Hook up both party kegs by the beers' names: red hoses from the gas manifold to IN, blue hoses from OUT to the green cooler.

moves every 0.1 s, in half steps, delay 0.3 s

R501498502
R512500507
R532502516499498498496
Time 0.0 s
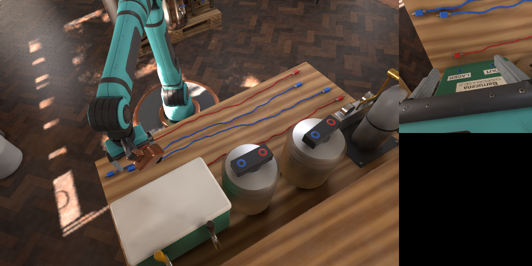C554 R432671347500600500586500550110

R561506531496494497500
R589512542492490493493
R611516551489484490500
R625516558487480486495
R634516558484476485500
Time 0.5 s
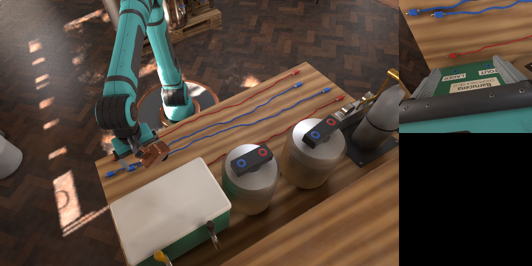C554 R440672351501600499585499552101

R637516559482472484494
R637516561481470483500
R637516561480470481494
R637516561480470481500
R637518561481470483493
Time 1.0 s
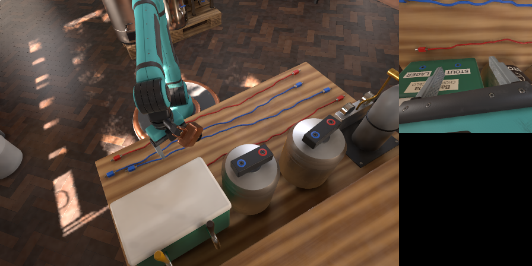C554 R466676362512599489575499566090

R636518562482470484500
R637518564483470484493
R637518564485468483500
R637518564487468482493
R637520564490468483500
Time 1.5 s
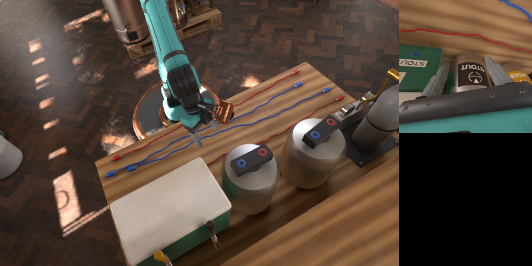C554 R494680374525595480560501580070

R635522564491470482492
R635522564491470482500
R636522566493468481493
R636522566494468483500
R636520566496468482494
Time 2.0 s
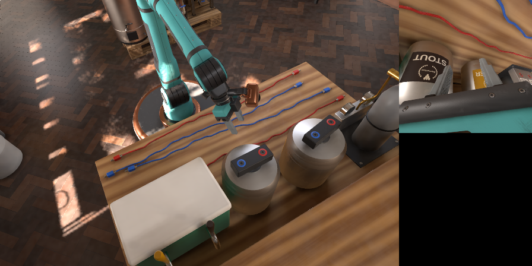C554 R522684387540589480541502591055

R636520568496468482500
R635518569499466483496
R635518569499466483500
R636516568500466482497
R635514569500464482500
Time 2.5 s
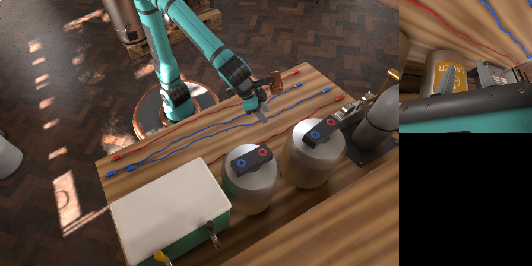C554 R549689401554584488520502598038

R635512569501464484500
R635508571503462483500
R635506571505462482500
R635506571507462481500
R635504571507462481500
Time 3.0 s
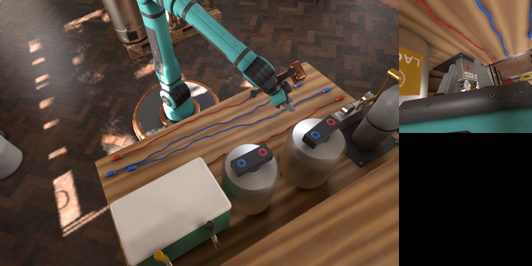C554 R574692413563578500498501600035

R635506571508462479500
R635508569508462479500
R630518564508466479500
R625526558506470480500
R610536550505474482500
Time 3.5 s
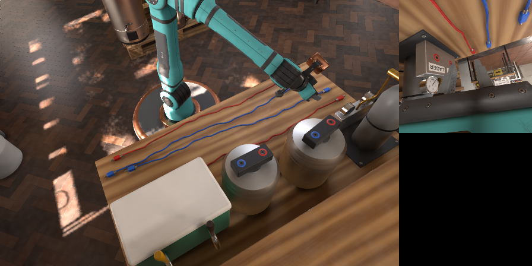C554 R601694427569570521472499596035

R591542537504480485500
R567540524
R544534514
R524522509
R511510504501498497500
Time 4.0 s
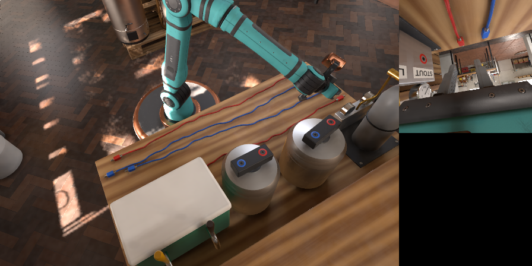C554 R625702438571560537454500589035

R503502501
hold
hold
hold
hold
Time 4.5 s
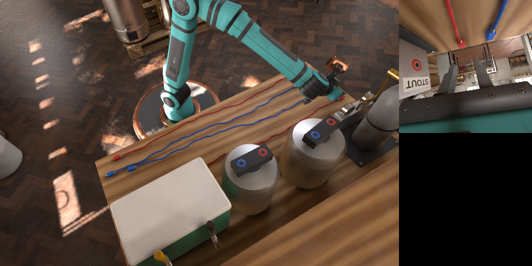C554 R629705439571559538453500588035

hold
R496494500
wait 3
R499498503
R506508504
R515522508
R526542512
R534554515500502500500
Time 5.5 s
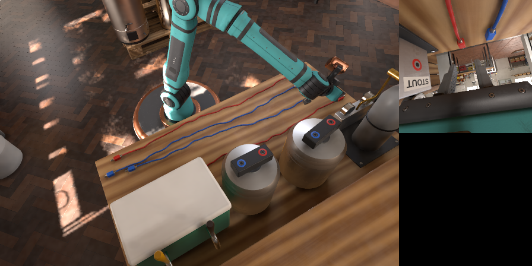C554 R629705439571559538453500588035

R534558515
R528552513
R519542511
R510530506
R504516505
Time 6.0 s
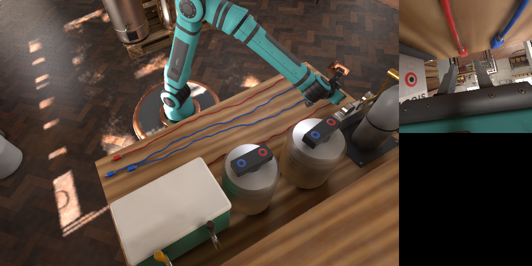C554 R634713441572559538453500589035

R501506502
hold
hold
R498496501500500500464
hold
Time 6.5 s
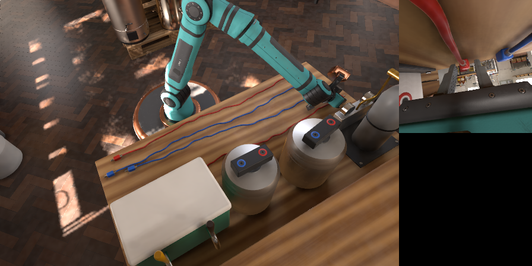C554 R637720443572559537454500589035

hold
hold
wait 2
R495478503499504503500
R490462502499508507500
R487452500498518514500
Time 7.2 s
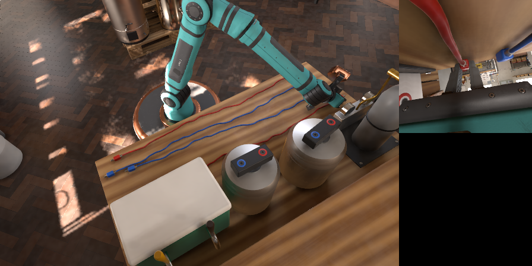C554 R637720443572559537454500589015

R484456494499526521500
R483466488497534526500
R483478484495540527500
R483486479494544525500
R483492479493546523500
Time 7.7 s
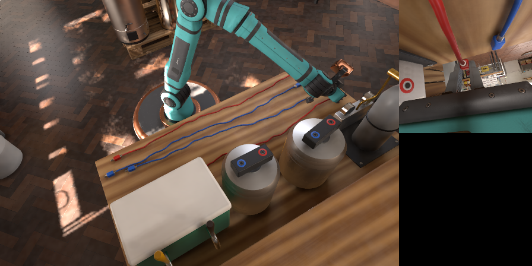C554 R635713442569567528465496594015

R483496479494546520500
R483496477493548519500
R482494475494548516500
R482494475493550512500
R482492475494550510500
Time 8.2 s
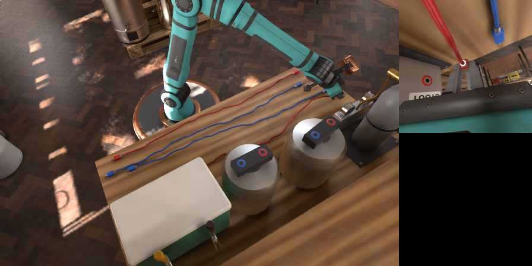C554 R632712438562578504497497600015

R479492475494552505500
R477492475494552501500
R475492474493552499500
R473494475491550495500
R471498476489550492500
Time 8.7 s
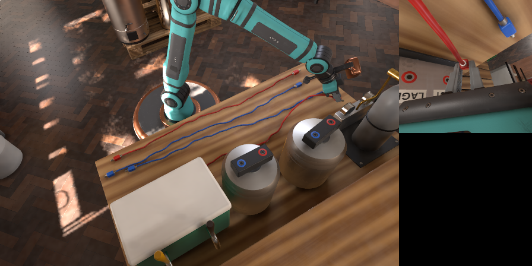C554 R628711433554582481532501595015

R469502477488550488500
R466504479487548486500
R465506481483548484500
R465508481482546482500
R466510479482544480500
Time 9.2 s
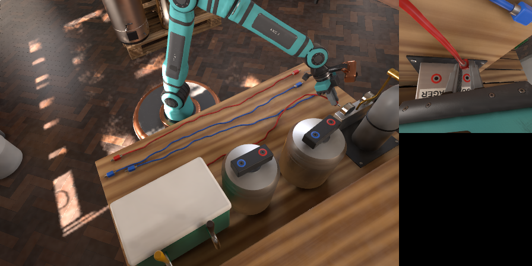C554 R623712428547577458562505578015

R467508478482540480500
R474506477483534479500
R480504476485528483500
R488502475489522485500
R494500478493514490500
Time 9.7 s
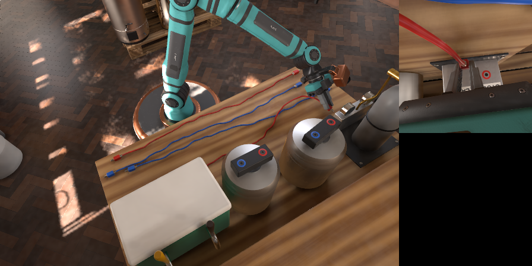C554 R617714424542566438581503558015

R497498484
hold
R498496496499502498500
hold
hold
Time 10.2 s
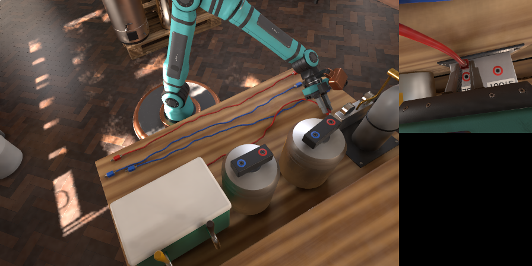C554 R615715420539559429588500548015

hold
R497482493
R496468486501500502500
R500462476
R502466472
R506480471
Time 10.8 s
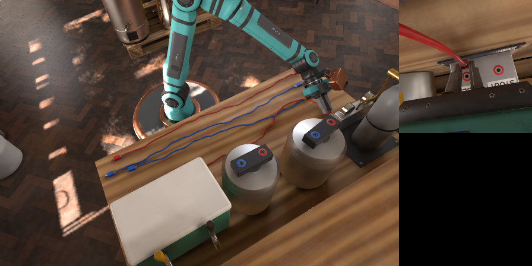C554 R615714419538559429588499547015

R508488474
R509494478
R509496478
R510498475
R513500472
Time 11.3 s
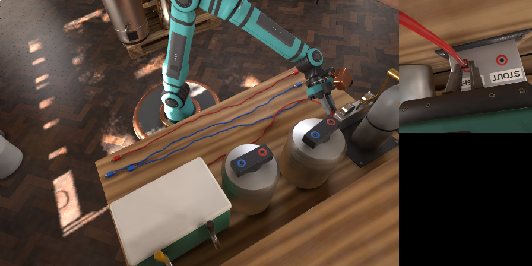C554 R616710414538559429588500547015

R516502468
R517504465497500499500
hold
hold
R513504476
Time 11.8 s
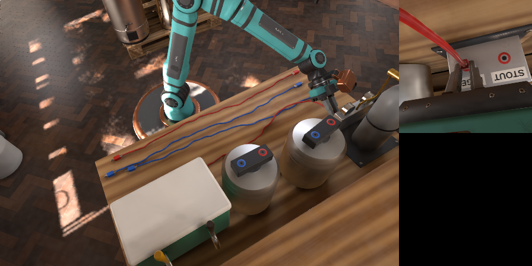C554 R618709410537560429588500547015

hold
hold
R507502486
R502500495
R498498501
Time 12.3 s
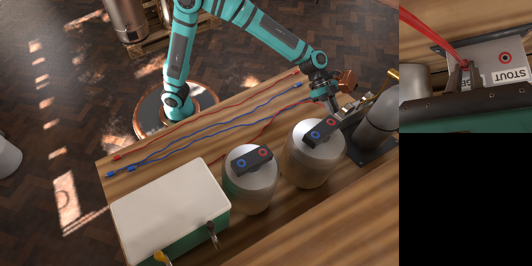C554 R618709410537560429588501547015

R495498504
R495498504
hold
hold
R495496503500500500521
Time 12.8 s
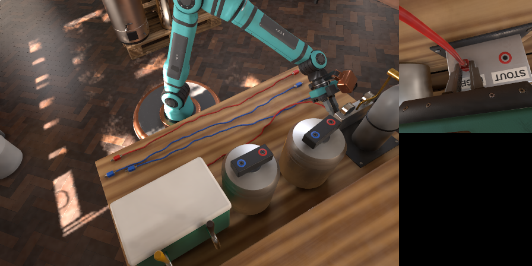C554 R618709410538559429588500547015

hold
hold
hold
R497496504
R487486515
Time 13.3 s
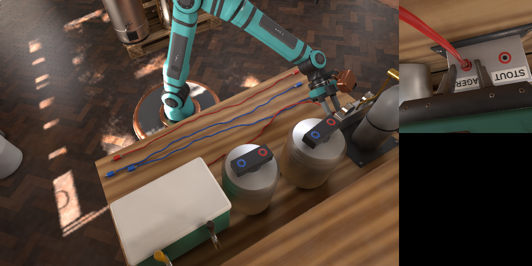C554 R618709411538559429588500547036

R470472525502502499500
R437460530505506497503
R406454525509510496505
R380462504511512495500
R365472482514514493504
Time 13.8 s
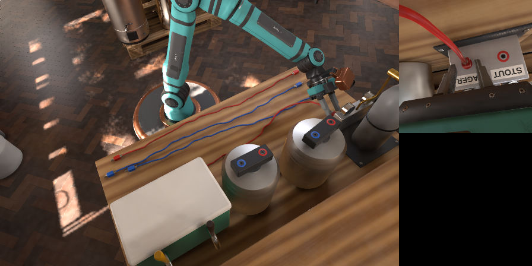C554 R614706414537559429589500546039

R360484462514518493500
R361494451517520494503
R362500442515520495500
R363504436515520495504
R364504434514520493500
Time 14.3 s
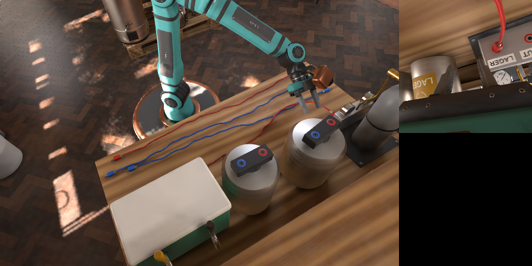C554 R588701410533564431593492536048

R363506435514522496505
R363504435514522496500
R362504437512524497505
R360502438510524498500
R359502441508524498505
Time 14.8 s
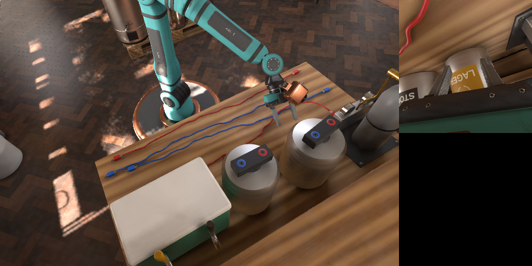C554 R564703398527570434596485523057

R357500442506526499500
R356498444504528500507
R355496447501528502500
R352494451499528503505
R352494453499528503500
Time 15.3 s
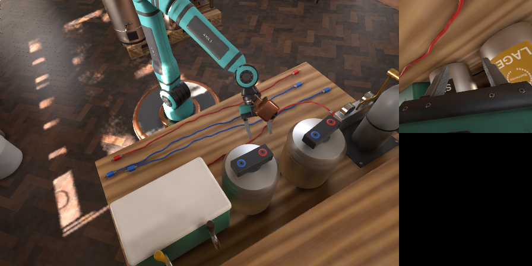C554 R533704384516574435598482504074

R352492453500530504504
R352490453501532506500
R352488455501532506500
R352484455500532509500
R351482456500532509503
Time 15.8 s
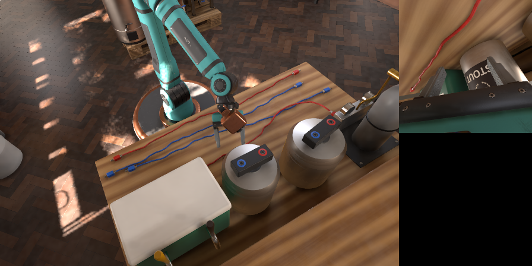C554 R503703374502575434597483484083

R351480456501534511500
R351480456502534513500
R351478456502536514500
R351478456501536515500
R352480453501536515500
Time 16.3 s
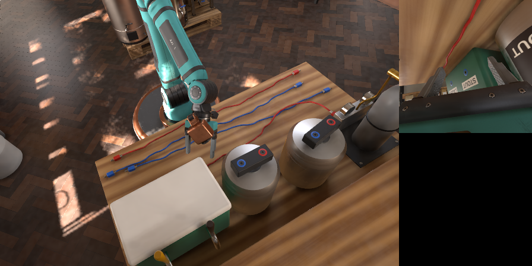C554 R473700364484575436592488463086

R352486451499534516500
R360496447498532514500
R368508446496528515500
R391522448497522512500
R417532451496516511500
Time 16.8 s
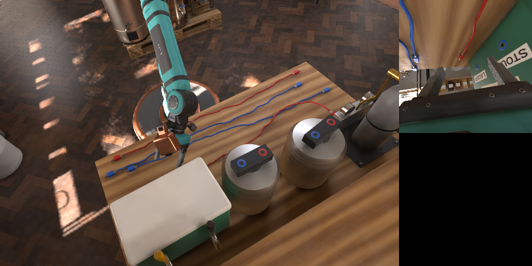C554 R446697356464573442583496444086

R446532461496510506500
R468528471497506504500
R484518485
hold
hold
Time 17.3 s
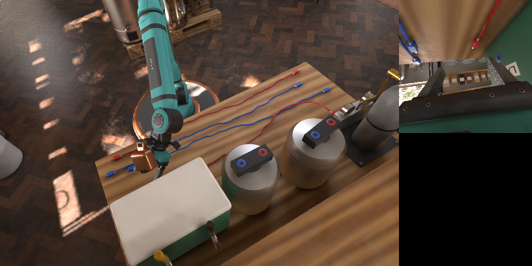C554 R427703345452570446575500433086

hold
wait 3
R503498501
hold
R504498503
hold
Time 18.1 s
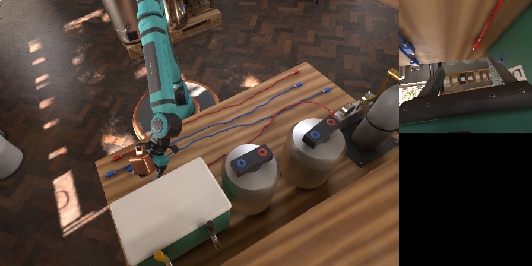C554 R426705344452569447574500433086

hold
hold
R497510493500502500503
R491524482500504500500
R485544469501506502500
R483556464501506502500
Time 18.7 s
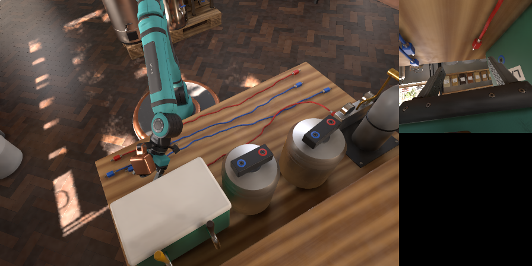C554 R427705344452569447574500433086

R482560467500506500500
R484554472
R487542482
R491530491
R494516496
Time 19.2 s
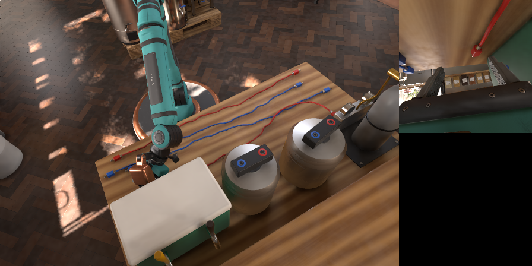C554 R424715338450570449572500430089

hold
hold
R501498502
R501498502501500502460
R501498502501500502460
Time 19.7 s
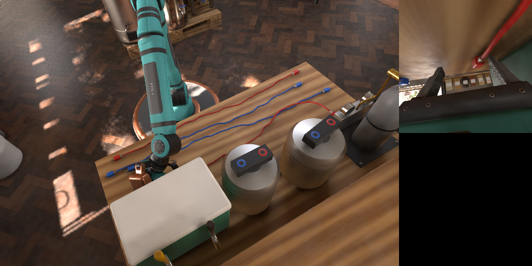C554 R422720336449570449571500430089

R501498502500500500460
R501496502500500500460
R501496502498500501460
hold
hold
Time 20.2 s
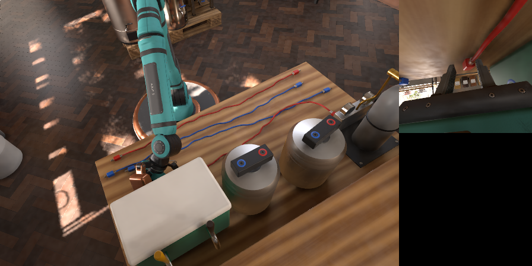C554 R422720336449570449571501430020

hold
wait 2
R500478509499500498500
R504456518497502495500
R514434544494502487500
R527426571491504477500
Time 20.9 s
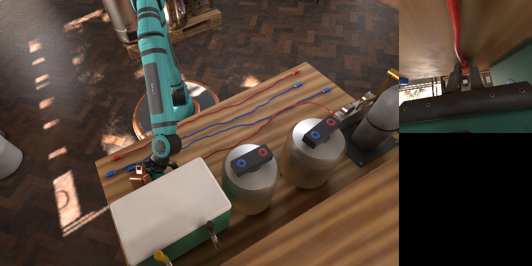C554 R422720336449569449571501430015

R542434597487504468500
R552446615486506460500
R559464625484508457500
R565476627484508452500
R571484626486508451500
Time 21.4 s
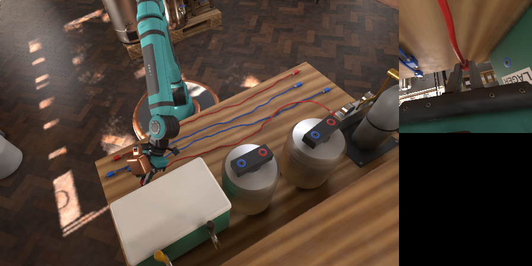C554 R428707350459573445568485428015

R576486619488508451500
R589482608492508451500
R602476593495508452500
R617466573501508451500
R629458556504508452500
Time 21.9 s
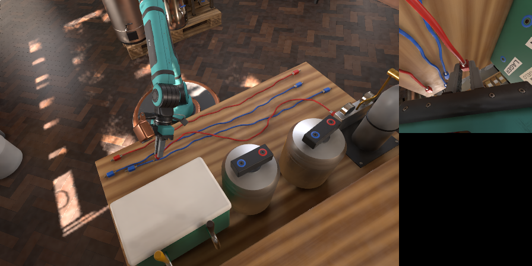C554 R442703374480577439554457428015

R637450532509508454500
R640446515513506458500
R641442497515506462500
R639440485517504465500
R638438474517504470500
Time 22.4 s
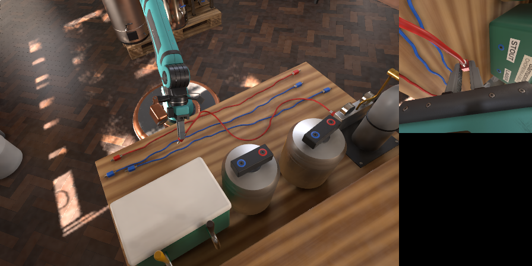C554 R467695385502581442533445423015

R637438466518504474500
R634438461519502475500
R633438459519502475500
R633436459521502474500
R631436460521502474500
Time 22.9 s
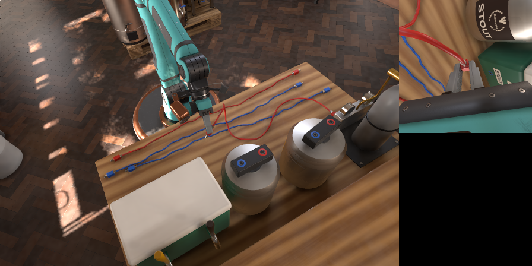C554 R495683381517586452519449416015

R631436460521502474500
R632434461519502475500
R632434466521504474500
R633432468521504474500
R632432470523504474500
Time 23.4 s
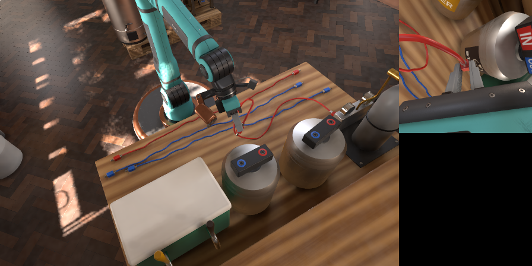C554 R522671373531588464509459409015

R633430472522504472500
R633428477522504472500
R633426481522504472500
R633426486524504471500
R634428489525504468500
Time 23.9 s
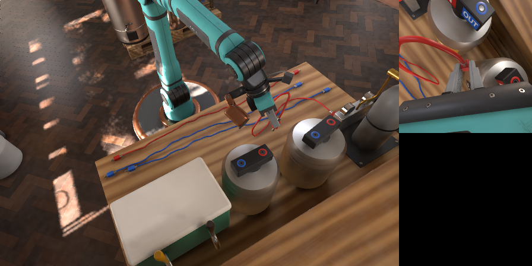C554 R549657367546586476500473404015

R633434490525504468500
R631444491525504468500
R614470492523502474500
R592496494518502478500
R561516498513502485500
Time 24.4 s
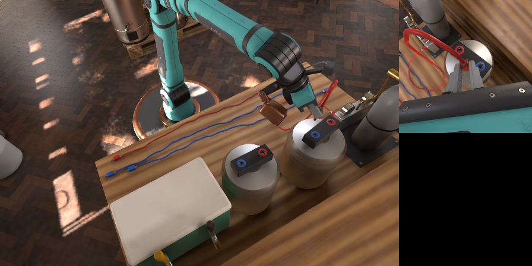C554 R576643364562578488493490401015

R533522500
R512516501
R502508499
hold
hold
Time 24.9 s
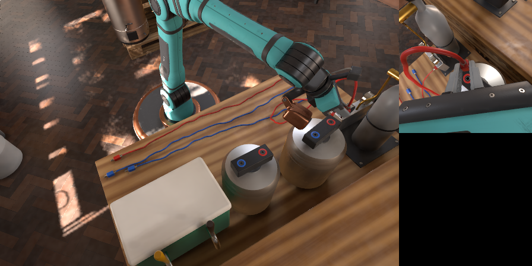C554 R589645364569572494491500400015

hold
R498498501
hold
hold
R496498502
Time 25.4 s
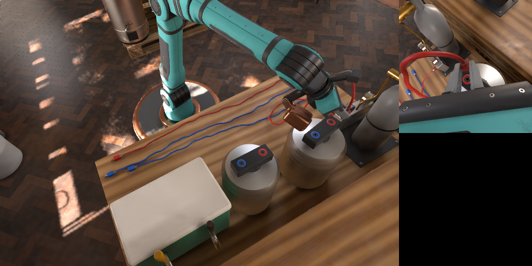C554 R589646363569572494491500400015

hold
hold
R483506506500498500500
R470514512
R465524515501498502500
R471528514
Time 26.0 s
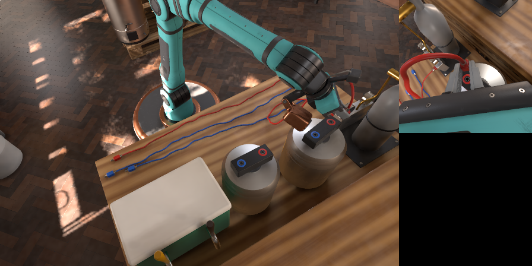C554 R589646363569572494491500400015

R482528509
R491524504
R495524504
R499526503
R498530501
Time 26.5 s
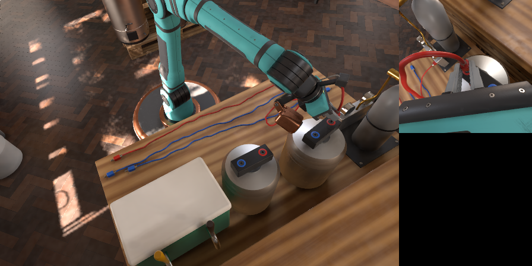C554 R584651365569573495492500400015

R500538500
R503542501
R504548500
R504548500
hold
